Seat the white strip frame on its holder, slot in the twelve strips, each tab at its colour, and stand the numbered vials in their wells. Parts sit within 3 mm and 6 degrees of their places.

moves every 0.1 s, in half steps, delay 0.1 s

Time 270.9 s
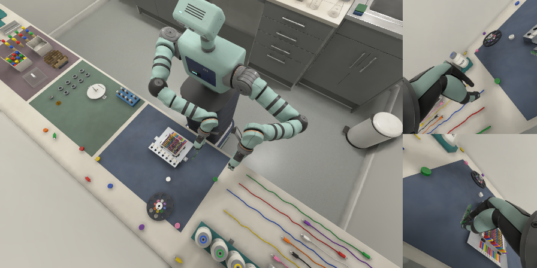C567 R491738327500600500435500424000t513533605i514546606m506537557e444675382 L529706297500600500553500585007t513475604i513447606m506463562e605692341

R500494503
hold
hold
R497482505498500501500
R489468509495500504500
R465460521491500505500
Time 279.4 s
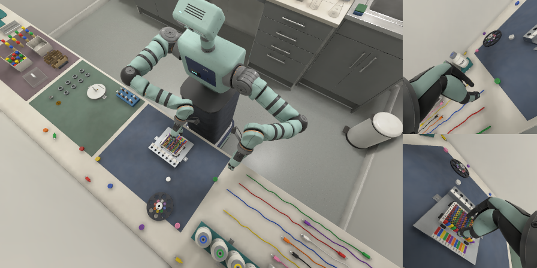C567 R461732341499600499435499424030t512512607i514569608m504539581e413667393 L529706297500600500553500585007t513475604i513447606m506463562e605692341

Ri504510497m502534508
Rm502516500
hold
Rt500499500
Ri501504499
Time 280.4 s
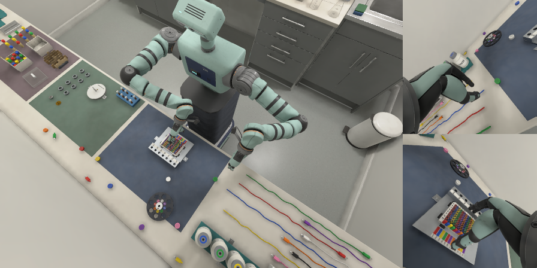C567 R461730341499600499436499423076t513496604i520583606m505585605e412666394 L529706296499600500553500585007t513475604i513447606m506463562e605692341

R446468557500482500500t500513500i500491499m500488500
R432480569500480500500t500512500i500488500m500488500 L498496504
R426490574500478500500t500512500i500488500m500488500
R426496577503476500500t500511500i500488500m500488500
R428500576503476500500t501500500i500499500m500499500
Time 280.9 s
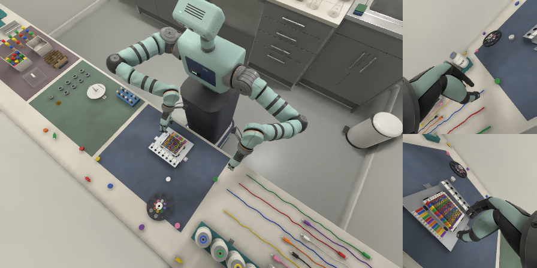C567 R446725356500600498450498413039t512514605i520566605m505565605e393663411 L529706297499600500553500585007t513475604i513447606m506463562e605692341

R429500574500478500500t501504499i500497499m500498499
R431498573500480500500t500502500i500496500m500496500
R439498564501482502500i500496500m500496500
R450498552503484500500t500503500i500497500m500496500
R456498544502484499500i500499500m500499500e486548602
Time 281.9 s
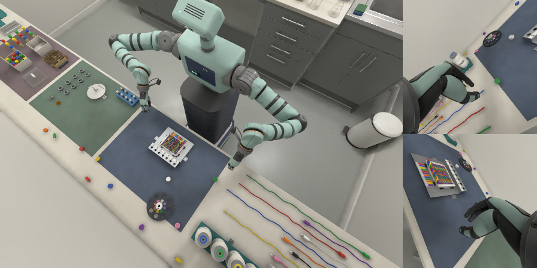C567 R417725385500600500481500402021t513524604i520557605m505556605e377685469 L529706297499600500553500585007t513475604i513447606m506463562e605692341

R451500554500486500500t499498501i500499500m500501501
R435500569500480500500m500501501
R430498576502478499500i500501501
R432498575502476499500t500499500
R432500569500476500500
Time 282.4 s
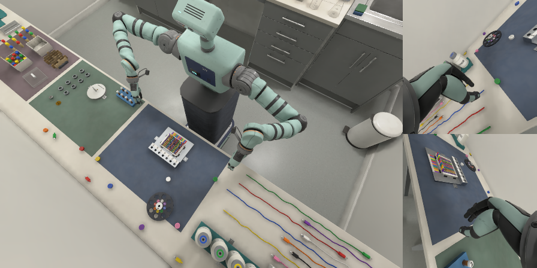C567 R402725401501600500496500400021t512523605i520556605m505556606e386666495 L529706297500600500553500585007t513475604i513447606m506463562e605693341

R434504562498478501500
R444512549500484503500
R462516536498488501500
R482512522500492500500
R496504508501496502500
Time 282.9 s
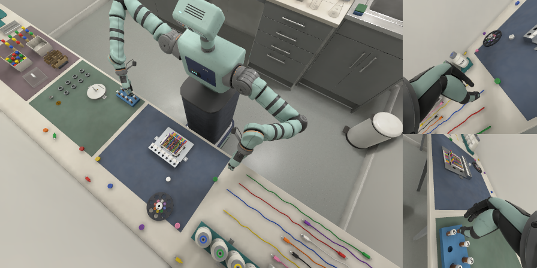C567 R387728416501600500514499401021t512523605i520556606m505556606e396645498 L529706296500600500553500585007t513475604i513447606m506463562e605692340

hold
hold
hold
hold
R500498503
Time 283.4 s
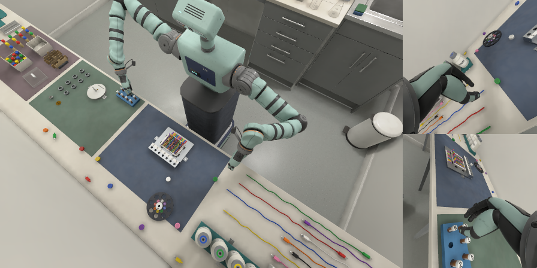C567 R386729417500600500515500401021t512523605i520556606m505556606e396646498 L529706297500600500553500585007t513475604i513447606m506463562e605692340

hold
hold
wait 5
R504496502
hold
R501498502
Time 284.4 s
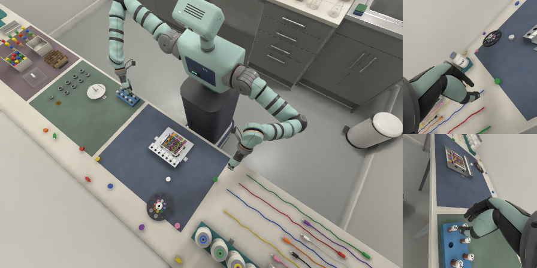C567 R386729417500600500515500401021t512523605i520556606m505556606e396646498 L529706297500600500553500585007t513475604i513447606m506463562e605692340

hold
hold
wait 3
R503506503
R502518506
R501536504
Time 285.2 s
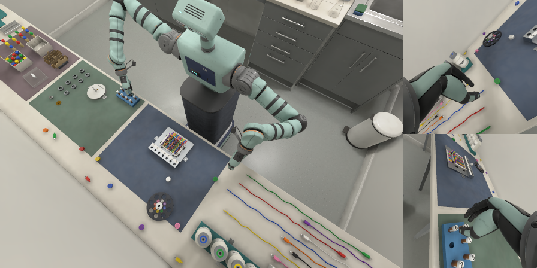C567 R386731417500600500515500401021t512523605i520556606m505556606e396646498 L529706297500600500553500585007t513475604i513447606m506463562e605692340

R501546502
R501542502
R501530504
R503514503
R501502502
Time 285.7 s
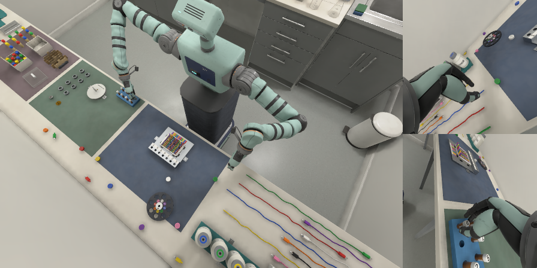C567 R386741417500600500515500401021t512523605i520556606m505556606e391654498 L529706297500600500553500585007t513475604i513447606m506463562e605692340

R501498502
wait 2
Rt500505500i500493500m500494500
hold
Rt500505500i500493499m500494499
Rt500505500i500493499m500494499
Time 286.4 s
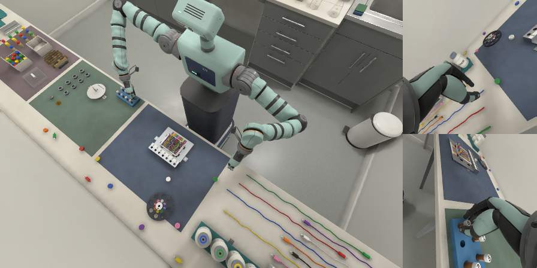C567 R386742417500600500515500401014t513526605i520552606m506552606e391655498 L529706297500600500553500585007t513475604i513447606m506463562e605692340

Rt500505500i500494500m500494500
Rt500499500i500495500m499500500
Rt500503499i500498500m500498499
Rt500508498i499499499m500497498
hold
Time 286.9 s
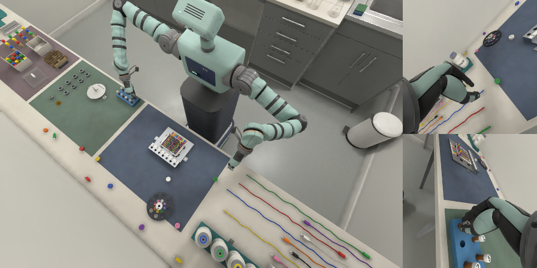C567 R386741417500600500515500401008t513527605i520545606m505550606e391655498 L529706297500600500553500585007t513475604i513447606m506463562e605692340

R501496502t500506498
R501492502
R501486502
R501482502t500505499
R501478502
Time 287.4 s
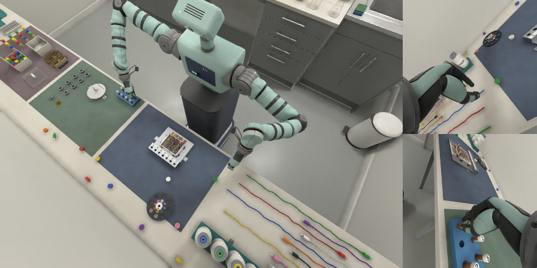C567 R386740417500600500515500401007t513529604i520546605m506550606e392654498 L529706297500600500553500585007t513475604i513447606m506463562e605692340

R501466502
R501452502
R501450502
R501458502
R500474503
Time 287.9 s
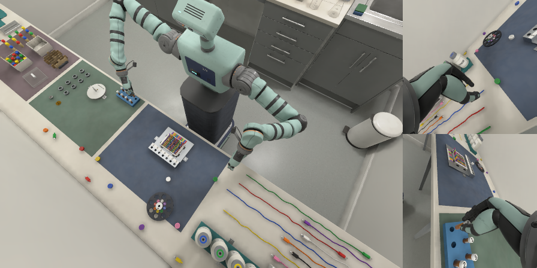C567 R386731417500600500515500401007t513529605i520546605m506550606e395646498 L529706297500600500553500585007t513475604i513447606m506463562e605692340

R500488503
hold
hold
hold
R505486496500502500500
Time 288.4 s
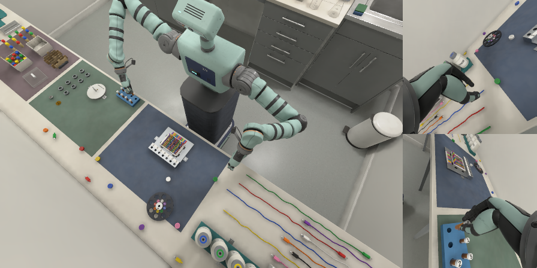C567 R386728417500600500515500401007t513529605i520546605m506550606e397644499 L529706297500600500553500585007t513475604i513447606m506463562e605692340

R510476484500506500500
R522474458500512500500
R539480434502516499500
R542488422500520497500
R535492414497526500500m499496498
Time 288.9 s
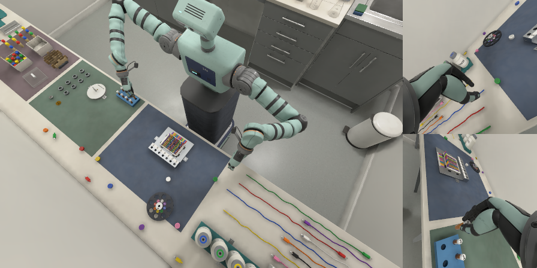C567 R393723406501600502506502400007t513529605i520546605m506550606e393649496 L529706297500600500553500585007t513475604i513447606m506463562e605692340

R534492409497526503500
R543494407500522500500
R548496408500522500500
R550496410501522502500t500506498i500498499
R548496411500522500500
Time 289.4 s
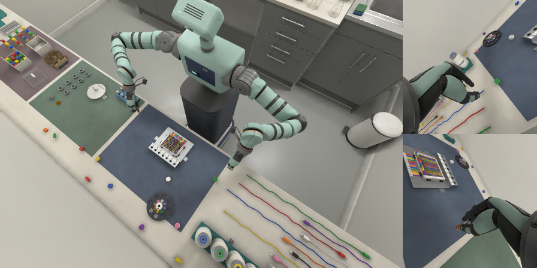C567 R403722380501600501483501401007t513529605i520546605m505549605e378686474 L528706297500600500553500585007t513475604i513447606m506463562e605692340

R544498412500522500500
R542498413500522500500
R544498415500522500500
R545500413500522500500
R544500412500522500500
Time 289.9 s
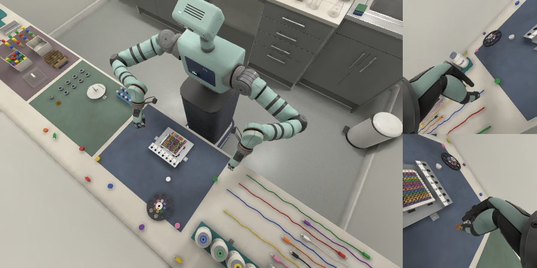C567 R415722355501600502463502407006t513529604i520545605m505550605e380692439 L529706296500600500553500585007t513475604i513447606m506463562e605692341

R542500413502522499500e551502398
R542504416502522499500
R539520421500522500500
R532534432499520498500
R516544463499512498500
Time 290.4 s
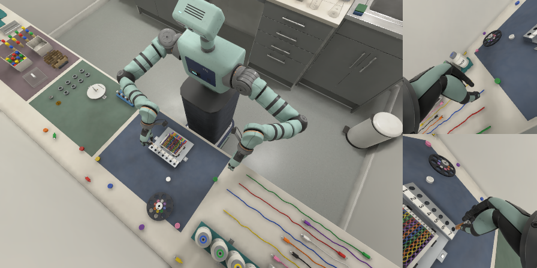C567 R427725330502600503444503417006t513529604i520545605m505550605e394692411 L529706296500600500553500585007t513475604i513447606m506463562e605692341

R504546492
R498530504
R497510505
hold
hold
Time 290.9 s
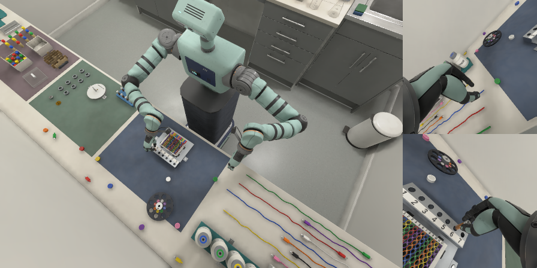C567 R428733327502600502441503419006t513529604i520545605m505550605e399696407 L529706297500600500553500585007t513475604i513447606m506463562e605692341

R500498503
hold
R497498505
Rt499505498m500495498
hold
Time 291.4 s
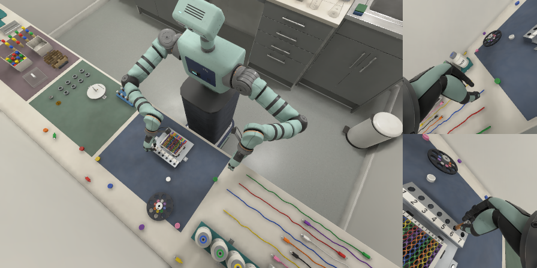C567 R428733327502600502441503419006t513529604i520545605m505550605e399696408 L529706296500600500553500585007t513475604i513447606m506463562e605692341

hold
hold
hold
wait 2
R500502503498500501500
R500506503498500504500
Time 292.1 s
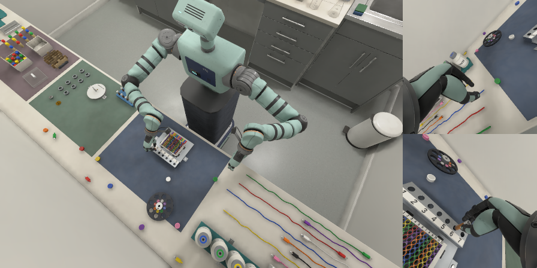C567 R428733327502600502441503419006t512529604i520545605m505549605e399696408 L529706296500600500553500585007t513475604i513447606m506463562e605692341

R501506502
R501508502
R500514503
R498518504
R498518504
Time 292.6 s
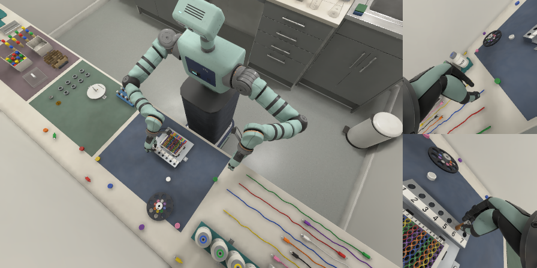C567 R428736327501600502441502419006t512529604i520545605m505549605e400698408 L529706296499600500553500585007t513475604i513447606m506463562e605692341

R500514503
R500508503
hold
hold
hold
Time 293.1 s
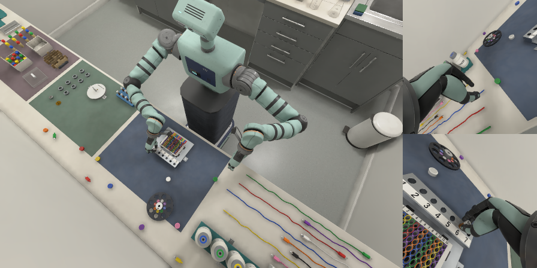C567 R427740327500600502441502419006t512529604i520545605m505549605e400700409 L529706296500600500553500585007t513475604i513447606m506463562e605692341

Rt500503500i500499500m500498499
R500496503t501500500i500499500m500499500
Rt500499500i500501500m500501500
Rt500499500i500502500m500502500
Rt500498500i500503500m500503500
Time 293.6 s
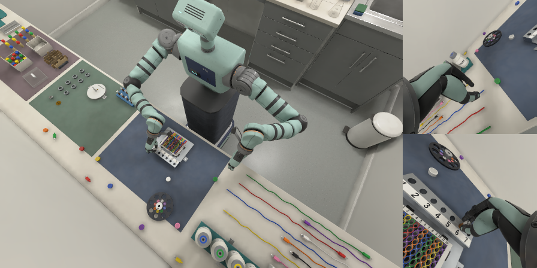C567 R427740327500600502441502419008t513527605i520545605m505550606e400700409 L529706296500600500553500585007t513475604i513447606m506463562e605692341

Rt500497500i500504500m500503500
Rt500495500i500509500m500505500
Rt500497500
hold
hold
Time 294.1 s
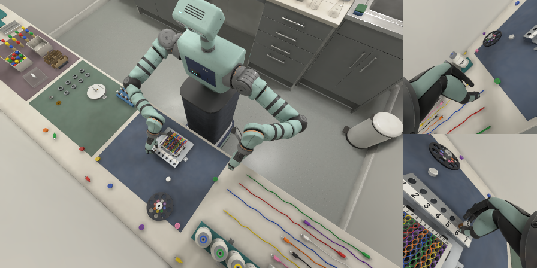C567 R427740327500600502441502419019t512523605i520554605m505555606e400700409 L529706296500600500553500585007t513475604i513447606m506463562e605692341

R500488503
R500474503497500500500
R495452512496496501500
R488432526498488501500
R474436550500480500500
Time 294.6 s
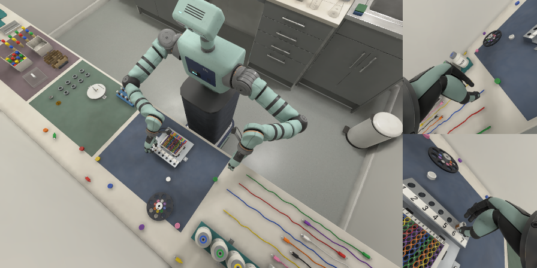C567 R427735328500600500442500418021t512523605i520556605m505556606e398698409 L529706296499600500553500585007t513475604i513447606m506463562e605692341

R457456577500478500500
R447476593500476500500
R444490598502476499500
R444498598502476499500
R445498597500476500500
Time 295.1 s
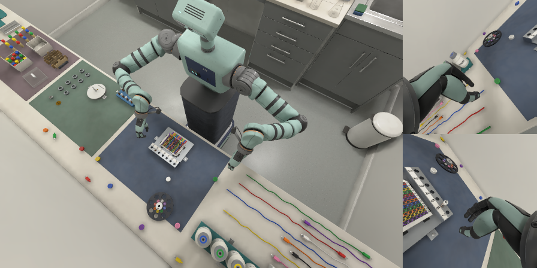C567 R416725348500600499461499408021t512523605i520556605m505556606e383694431 L529706297499600500553500585007t513475604i513447606m506463562e605692341

R444498598501476502500
R445500600503476500500
R445500600502476499500
R444498598502476499500
R444498598502474499500
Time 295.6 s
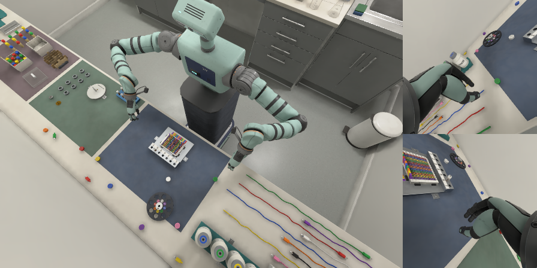C567 R401725374500600499483499402021t512523605i520556605m505556606e377688467 L529706297499600500553500585007t513475604i513447606m506463562e605693341

R444500598502474499500
R444502598502476499500
R445504597500476500500
R453508581501480502500
R466516559501484502500
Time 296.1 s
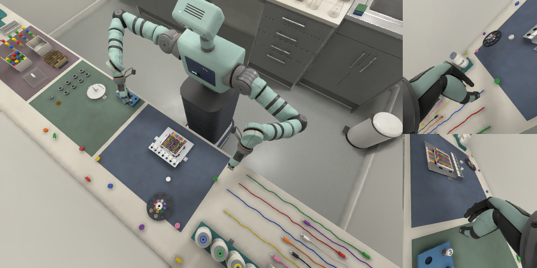C567 R386726401501600499507499400021t512523605i520556605m505556606e387664495 L529706297499600500553500585007t513475604i513447606m506463562e605692341

R480518535500488500500
R491510515
hold
R501498504
hold
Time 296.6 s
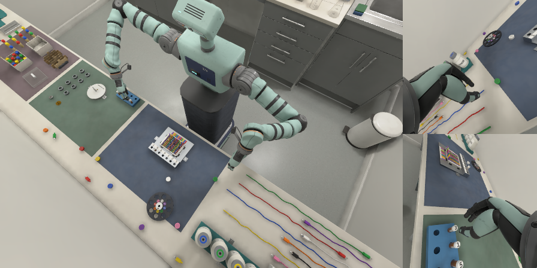C567 R381729410500600499515499401021t512523605i520556605m505556606e390656497 L529706297500600500553500585007t513475604i513447606m506463562e605692341

hold
hold
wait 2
R504496502
hold
hold
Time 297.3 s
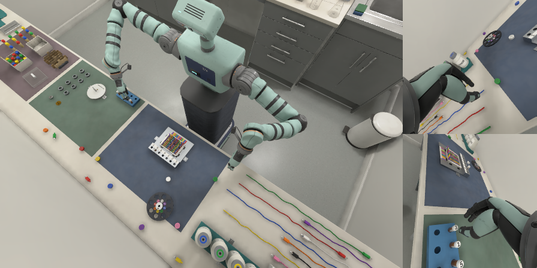C567 R381729410500600500515500401021t512523605i520556605m505556606e391655497 L529706297500600500553500585007t513475604i513447606m506463562e605692341

R501498502
hold
hold
hold
R501506502
R501520502
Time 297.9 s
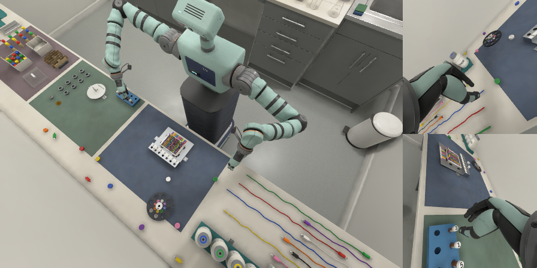C567 R381729410500600500515500401021t512523605i520556605m505556606e390656497 L529706297500600500553500585007t513475604i513447606m506463562e605692341

R500536503
R500548503
R500542503
R501528502
R501514502
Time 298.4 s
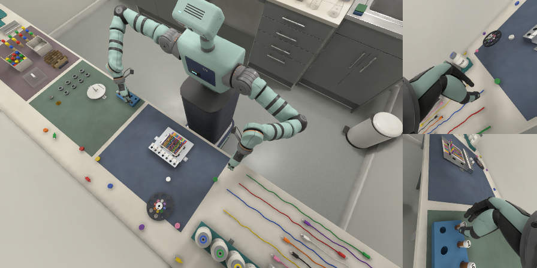C567 R381739410501600500515500401021t512523605i520556605m505556606e388666498 L529706297500600500553500585007t513475604i513447606m506463562e605692341

hold
hold
hold
Rt500506500i500496500m500494500
R501498502
Rt500506500i500495500m500494500
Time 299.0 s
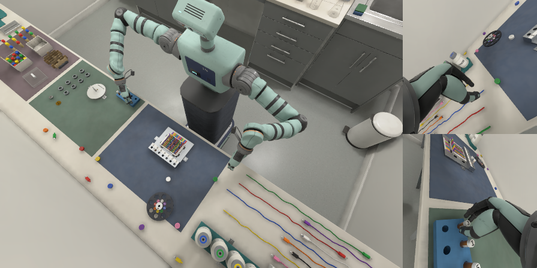C567 R381742410500600500515500401019t512524605i520555605m505555606e387668498 L529706297500600500553500585007t513475604i513447606m506463562e605692341

Rt500505500i500495500m500494500
Rt500505500i500495500m500494500
Rt500500499i500495500m500500499
Ri500495500
Rt500500499i500494500
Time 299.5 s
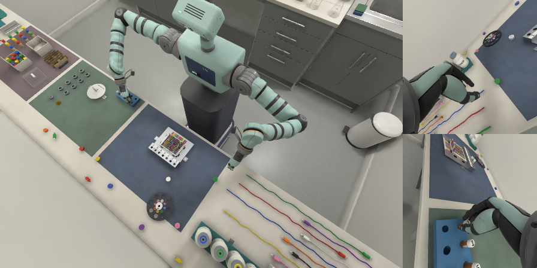C567 R381742410500600500515500401008t513528605i520548605m505549607e387668498 L529706297500600500553500585007t513475604i513447606m506463562e605692341

Rt500505499i499499499m500496499
Rt501508499m500495499
Rt501507499m500496499
R501496502
R501492502i500498500
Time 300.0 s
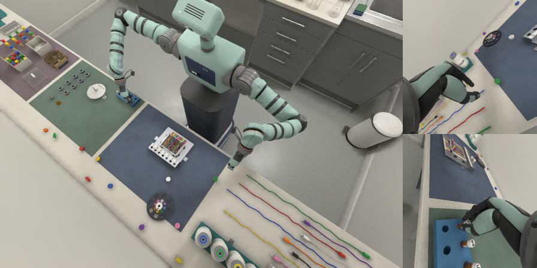C567 R381742410500600500515500401007t513529605i520547605m505549606e387668498 L529706297500600500553500585007t513475604i513447606m506463562e605692341

R501486502
R501480502
R503478503
R503468503
R501452502
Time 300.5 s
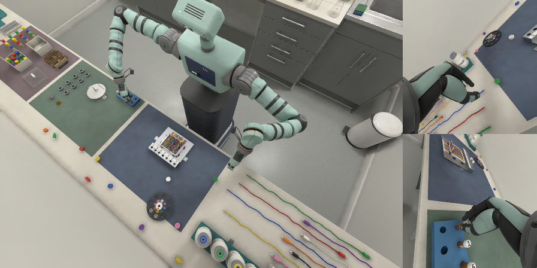C567 R381738410500600500515500401006t513529605i520547606m505550606e388665498 L529706297500600500553500585007t513475604i513447606m506463562e605692341

R501448502
R501458502
R501474502
R501488502
hold
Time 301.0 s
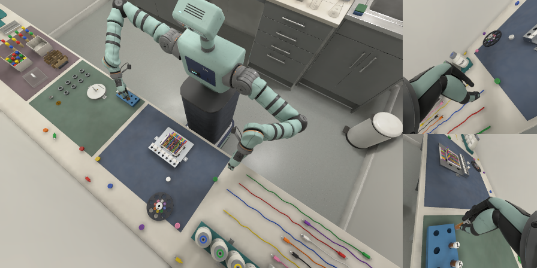C567 R381728410500600500515500401006t513529605i520547606m505549606e391654497 L529706297500600500553500585007t513475604i513447606m506463562e605692341

Rt499505499
hold
R503490500500502500500
R508480494500504500500
R521474475500508500500
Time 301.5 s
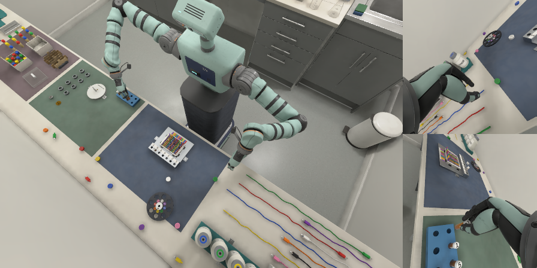C567 R381727409500600500514500401007t513529605i520546606m505550606e391654497 L529706297500600500553500585007t513475604i513447606m506463562e605692341

R539476450500514500500
R549482431500518500500
R555490419500520500500
R558494413498520501500
R561496413497520500500t500506498m500495498
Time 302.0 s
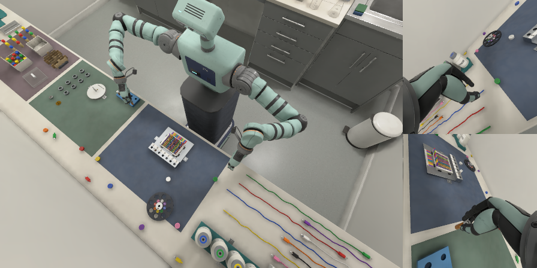C567 R391723394500600501501501400007t513529605i520546606m505550606e383674490 L529706297500600500553500585007t513475604i513447606m506463562e605692340

R560496416497520500500i499498499
R562496418498520501500
R559496418500520500500
R559496418499520498500
R559496418497520500500
